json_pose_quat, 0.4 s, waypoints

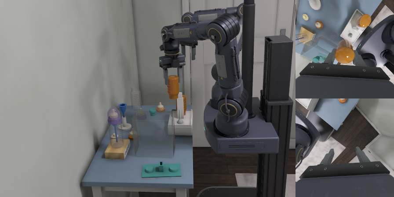R 278 -380 1080, 0 0 -100, 71 -71 0, 70. L 345 67 1087, 0 0 -100, -89 -46 0, 55. Base. Camera 249 1444 1571, 15 -91 -38, -99 -13 -7
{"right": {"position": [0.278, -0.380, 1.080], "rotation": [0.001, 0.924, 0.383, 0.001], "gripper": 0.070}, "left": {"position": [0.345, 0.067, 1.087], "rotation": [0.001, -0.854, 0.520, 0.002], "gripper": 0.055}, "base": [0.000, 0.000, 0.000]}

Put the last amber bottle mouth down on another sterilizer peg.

{"left": {"position": [0.320, 0.035, 1.023], "rotation": [0.003, -0.823, 0.568, 0.002], "gripper": 0.045}}
